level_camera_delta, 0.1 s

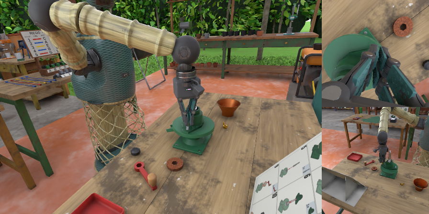R 70 310 568, 1 100 0, -99 1 -10, 3. Base. Camera 453, -3 41 91, 100 8 0

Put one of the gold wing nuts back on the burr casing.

R500505500500500500497
